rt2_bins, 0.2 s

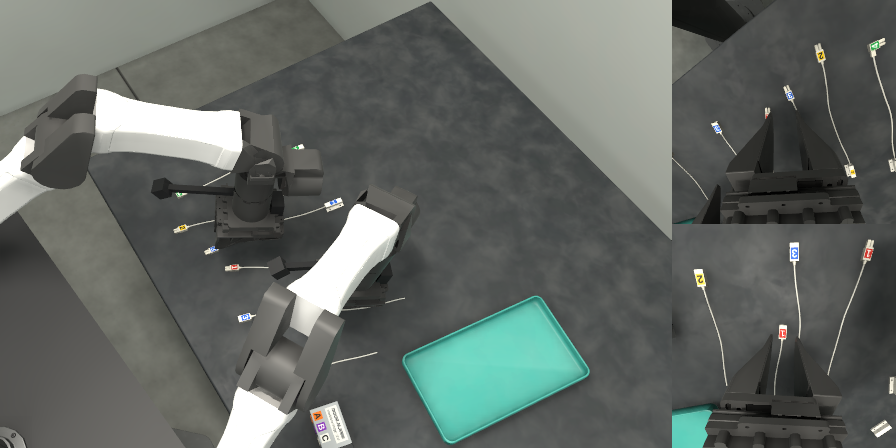R 442 -83 44, -24 14 -96, 51 86 0, 28. L 391 93 63, -13 8 -99, 54 84 0, 28. Camera 151 -434 1063, 35 37 -86, 77 -64 4

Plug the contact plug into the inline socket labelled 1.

0 129 126 128 128 128 128 160 131 110 114 129 128 124 158
